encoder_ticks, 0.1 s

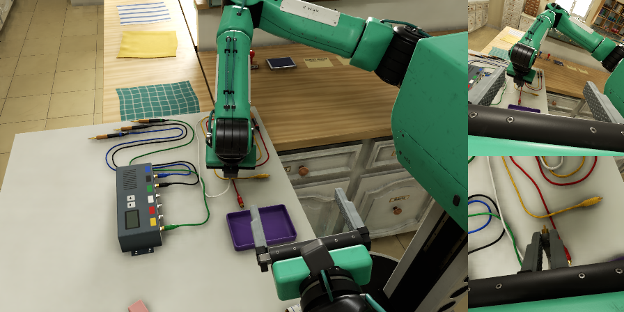R joints 103 38 -116 111 94 -97 0, 499 -251 82, -16 -42 -89, -94 34 0, 11. L joints 45 20 -10 105 -65 86 -26, 528 97 351, -21 -97 -7, -97 20 16, 110. Torso joints 630. Camera 741 387 769, -27 -68 -68, -94 34 3
3223,2484,730,3314,3113,948,2045,11,2565,2279,1933,3242,1314,3025,1751,110,630

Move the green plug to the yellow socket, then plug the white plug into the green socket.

3242,2482,712,3334,3032,971,1863,0,2569,2279,1933,3242,1315,3025,1754,110,627
